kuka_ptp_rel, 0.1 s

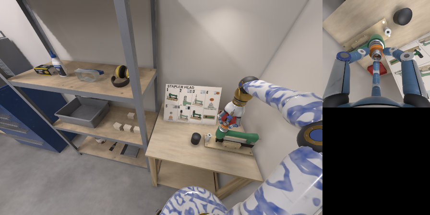R joints 39 33 50 85 -26 74 -23, 552 -48 220, 1 0 -100, 81 59 0, 36, tips 0 -26 147, 23 13 146, -22 12 147. Torso joints 461. Head 18 42. Camera 20 177 732, 71 23 -67, 31 -95 0

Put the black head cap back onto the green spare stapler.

PTP_REL {A1 -0.01, A2 -0.30, A3 0.14, A4 -0.65, A5 0.27, A6 0.82, A7 -0.22}
GRIP(36.8)
